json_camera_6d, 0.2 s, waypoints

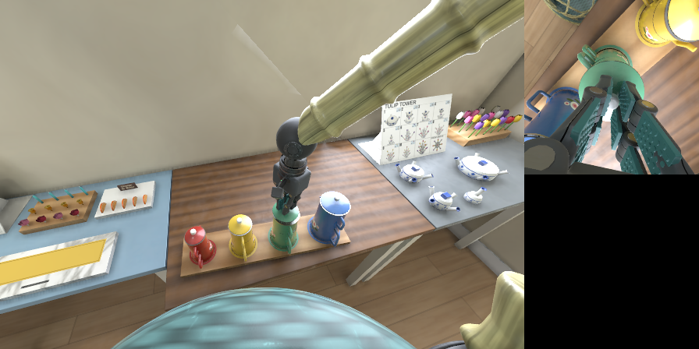R 72 87 576, 0 70 71, -66 -54 53, 11. Base. Camera 1488, 0 -70 -71
{"arm": {"position": [0.072, 0.087, 0.576], "rotation": [-0.753, 0.467, -0.464, -0.658, -0.538, 0.526], "gripper": 0.011}, "base": [0.000, 0.000, 0.000]}

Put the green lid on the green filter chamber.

{"arm": {"position": [0.076, 0.088, 0.581], "rotation": [-0.753, 0.467, -0.464, -0.658, -0.538, 0.527], "gripper": 0.000}, "base": [0.000, 0.000, 0.000]}
